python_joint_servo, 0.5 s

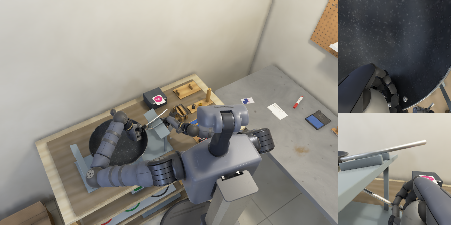R joints 30 23 -66 100 -12 -32 93, 518 88 93, 23 68 -69, 92 7 38, 0, tips 17 41 105, 19 55 107, 7 45 63, -11 43 56, -22 42 51. L joints 38 56 -40 109 86 -88 155, 474 207 168, 23 -82 -52, 36 -43 83, 0, tips 18 -36 105, 20 -54 107, 7 -44 66, -10 -41 59, -21 -41 53. Torso joints 729. Base. Camera -417 386 1478, 58 -22 -78, -33 -94 2
right.servo_j([0.529, 0.400, -1.155, 1.742, -0.206, -0.566, 1.620])
right.gripper.move(0.000)
right.move_thumb(0.017, 0.041, 0.105)
right.move_index(0.019, 0.055, 0.107)
right.move_middle(0.007, 0.045, 0.063)
right.move_ring(-0.011, 0.043, 0.056)
right.move_little(-0.022, 0.042, 0.051)
left.servo_j([0.668, 0.978, -0.694, 1.903, 1.493, -1.539, 2.697])
left.gripper.move(0.000)
left.move_thumb(0.018, -0.036, 0.105)
left.move_index(0.020, -0.054, 0.107)
left.move_middle(0.007, -0.044, 0.066)
left.move_ring(-0.010, -0.041, 0.059)
left.move_little(-0.021, -0.041, 0.053)
torso.move(0.729)
base.move(0.000, 0.000, 0.000)

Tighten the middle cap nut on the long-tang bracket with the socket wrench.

right.servo_j([1.099, 0.450, -1.597, 1.616, 0.874, -0.516, 1.306])
right.move_thumb(0.022, 0.063, 0.090)
right.move_index(0.028, 0.026, 0.073)
right.move_ring(-0.010, 0.043, 0.056)
left.servo_j([0.606, 1.039, -0.695, 2.031, 1.318, -1.393, 2.558])
left.move_thumb(0.018, -0.038, 0.104)
left.move_index(0.020, -0.051, 0.106)
